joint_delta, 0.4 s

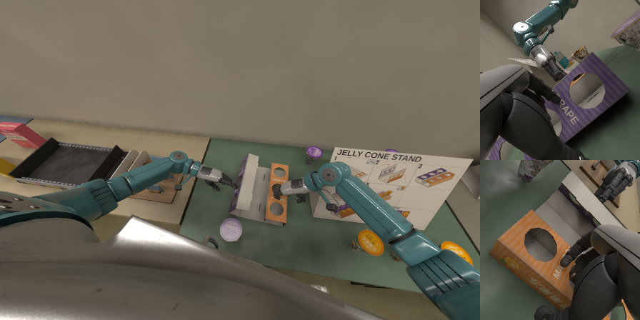R joints 41 24 -58 84 68 -69 -55, 409 -72 65, 2 -11 -99, -12 99 -11, 41, tips 15 8 118, 15 84 118, 6 44 74. L joints 19 40 -39 72 125 -62 -107, 380 178 58, 7 -55 -83, -10 83 -55, 58, tips 16 5 125, 15 -94 126, 6 -43 75. Torso joints 398. Base. Head 19 53. Camera 109 25 666, 56 20 -80, 33 -94 0

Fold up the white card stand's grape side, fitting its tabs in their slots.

R499496491489488500502505t500500500i500509502m500500500 L515445473518451556543505t500500500i500490498m500500500
